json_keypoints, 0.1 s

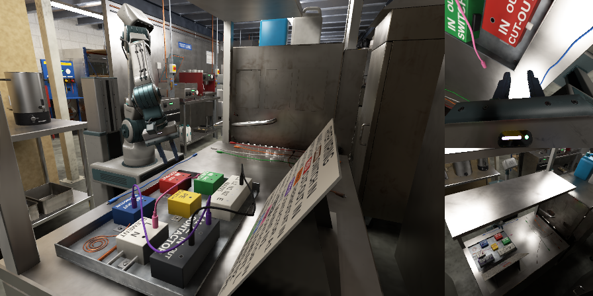R 381 -188 90, 16 25 -96, -81 -51 -27, 30. Base. Camera 865 -839 356, -39 88 -28, 91 41 1
{"arm": {"points": [361.3, -217.5, 204.2, 401.1, -174.7, 96.4, 360.1, -200.6, 82.8]}, "base": [0.0, 0.0, 0.000]}

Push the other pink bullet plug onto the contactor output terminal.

{"arm": {"points": [369.7, -202.3, 219.1, 405.1, -159.6, 110.1, 364.6, -181.5, 98.7]}}
